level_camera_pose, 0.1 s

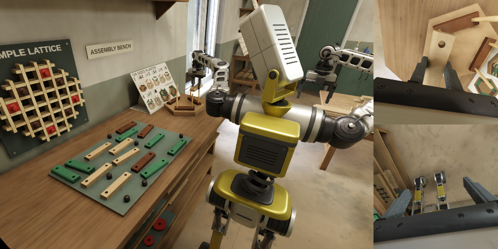R 611 337 886, 0 100 0, 89 0 -46, 110. L 79 446 1314, 0 100 0, -88 0 47, 35. Base. Camera 632, 2 49 87, 100 -3 0
R653584472500600500589500454110 L520612578500600500412500547035 B500500500

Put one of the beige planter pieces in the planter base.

L519614577500600500412500547026
